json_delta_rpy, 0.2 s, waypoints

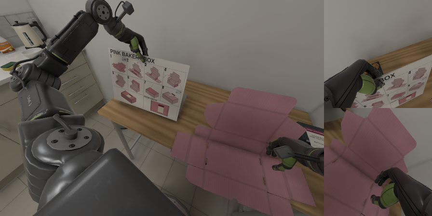R 444 -150 1001, -1 -8 -100, 94 33 -3, 35, tips 15 22 124, 23 72 125, 6 71 125, -10 41 66, -22 39 60. L 453 462 1170, 5 -38 -92, -97 -25 5, 0, tips 15 -39 124, 23 -52 125, 7 -51 124, -10 -43 57, -22 -41 52. Base. Head 39 47. Camera 84 53 1423, 53 43 -73, 63 -77 0

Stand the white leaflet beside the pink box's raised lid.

{"right": {"position": {"x": 0.4, "y": -0.1, "z": -0.2}, "rotation": {"roll": 0.0, "pitch": -0.1, "yaw": 0.0}, "thumb": {"thumb_x": 0.2, "thumb_y": 0.2, "thumb_z": 0.5}, "index": {"index_x": -0.1, "index_y": 0.2, "index_z": 0.5}, "middle": {"middle_x": 0.0, "middle_y": 0.2, "middle_z": 0.1}, "little": {"little_x": 0.2, "little_y": 0.0, "little_z": 0.1}}, "left": {"position": {"x": 0.8, "y": -0.8, "z": 0.4}, "rotation": {"roll": 0.0, "pitch": -0.1, "yaw": 0.0}, "thumb": {"thumb_x": 2.8, "thumb_y": -23.6, "thumb_z": -10.0}, "index": {"index_x": -2.5, "index_y": 10.2, "index_z": -4.4}, "middle": {"middle_x": -2.0, "middle_y": 10.4, "middle_z": -6.2}, "ring": {"ring_x": 0.0, "ring_y": -0.1, "ring_z": -0.5}, "little": {"little_x": 0.4, "little_y": 0.2, "little_z": 0.4}}, "base": {"forward": 0.1, "left": 0.0, "turn_left": 0.0}}
